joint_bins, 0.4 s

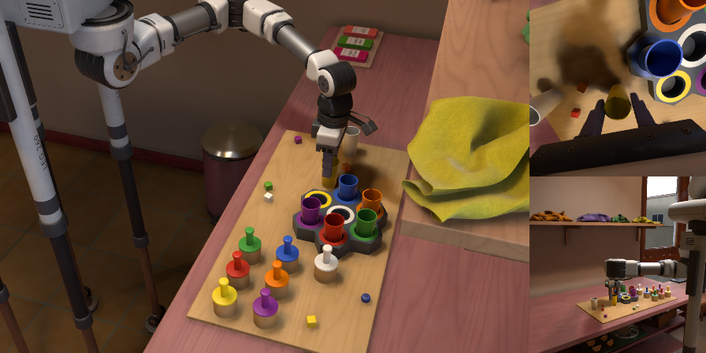R joints -69 92 96 109 90 83 140, 697 122 66, 0 0 -100, 0 -100 0, 44. Torso joints 663. Base. Camera 895 -938 888, -25 74 -62, 95 32 0

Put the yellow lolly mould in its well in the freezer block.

128 128 128 128 128 128 128 85 128 128 128 128
